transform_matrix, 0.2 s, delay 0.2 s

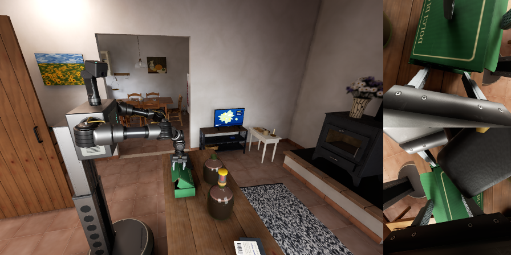R 536 5 156, -10 1 -100, 99 -6 -10, 68. L 560 97 87, -3 -41 -91, -100 7 0, 75. Base. Camera 383 -1056 930, 22 90 -37, 97 -24 0
right matrix: 0.058 0.994 -0.096 0.536 0.998 -0.058 0.008 0.005 0.002 -0.096 -0.995 0.156; gripper: 0.068
left matrix: -0.068 -0.997 -0.031 0.560 -0.911 0.075 -0.406 0.097 0.407 0.000 -0.914 0.087; gripper: 0.075
base: 0.000 0.000 0.000

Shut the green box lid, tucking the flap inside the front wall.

right matrix: 0.079 0.993 -0.082 0.540 0.997 -0.079 0.005 0.005 -0.002 -0.083 -0.997 0.152; gripper: 0.050
left matrix: -0.069 -0.997 -0.028 0.561 -0.911 0.074 -0.405 0.097 0.406 -0.002 -0.914 0.080
base: 0.000 0.000 0.001
